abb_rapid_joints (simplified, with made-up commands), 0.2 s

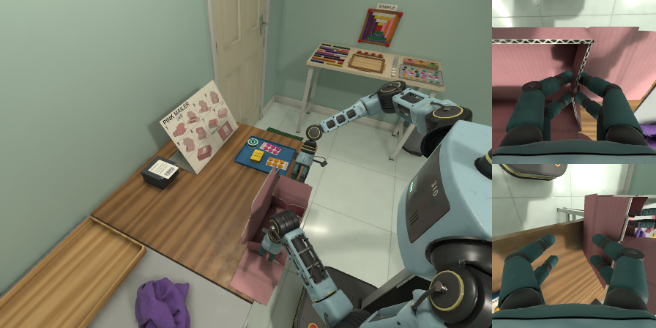R joints 62 67 -96 95 120 -46 -84, 422 -220 841, 1 62 -78, 2 78 62, 52, tips 18 -34 131, 19 34 131, -19 34 131, -19 -34 131. L joints 12 12 -36 100 12 -95 -55, 426 94 802, 15 -1 -99, 3 100 0, 0, tips 18 6 130, 19 -7 128, -19 -7 129, -19 7 129. Torso joints 753. Base. Camera 343 462 1636, 29 -62 -72, -90 -43 0
T_ROB_R: MoveAbsJ [61.7,66.6,-96.1,95.1,120.4,-45.5,-84.3], v10, fine, tool0;
T_ROB_R: g_MoveTo 51.8;
T_ROB_R: Set_thumb [18.5,-34.3,130.8];
T_ROB_R: Set_index [18.6,33.7,131.2];
T_ROB_R: Set_middle [-18.6,34.1,131.0];
T_ROB_R: Set_ring [-18.6,-33.8,131.2];
T_ROB_L: MoveAbsJ [11.7,11.9,-35.9,100.4,11.7,-95.4,-54.7], v10, fine, tool0;
T_ROB_L: g_MoveTo 0.0;
T_ROB_L: Set_thumb [18.4,6.5,129.6];
T_ROB_L: Set_index [18.6,-7.1,128.0];
T_ROB_L: Set_middle [-18.6,-7.1,128.6];
T_ROB_L: Set_ring [-18.6,7.4,129.2];
Set_torso [753.3];
Set_base [0.0,0.0,0.0];

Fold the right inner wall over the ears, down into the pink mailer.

T_ROB_R: MoveAbsJ [64.9,65.1,-96.8,100.2,114.8,-44.4,-74.4], v200, fine, tool0;
T_ROB_R: g_MoveTo 52.1;
T_ROB_R: Set_thumb [18.5,-34.4,130.8];
T_ROB_R: Set_index [18.6,33.9,131.2];
T_ROB_R: Set_middle [-18.6,35.0,131.4];
T_ROB_R: Set_ring [-18.6,-34.0,131.2];
T_ROB_L: MoveAbsJ [11.7,11.9,-36.0,100.0,11.6,-94.9,-54.7], v10, fine, tool0;
T_ROB_L: Set_thumb [18.7,-7.5,122.7];
T_ROB_L: Set_index [18.6,5.5,122.3];
T_ROB_L: Set_middle [-18.6,4.9,123.6];
T_ROB_L: Set_ring [-18.6,-4.4,123.3];
Set_base [0.0,0.1,0.0];
